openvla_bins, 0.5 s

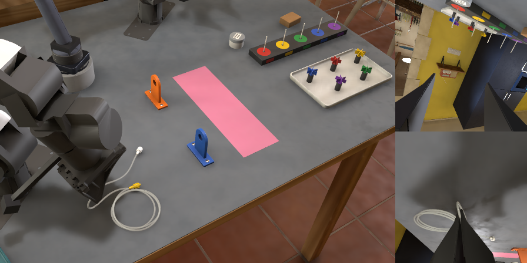R -176 115 763, 33 52 79, -67 -46 58, 0. L 87 -360 1078, 80 53 -28, 55 -46 70, 75. Camera 1460, 6 -69 -72

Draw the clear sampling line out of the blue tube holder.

128 128 128 128 128 128 110 128 128 128 128 128 128 255
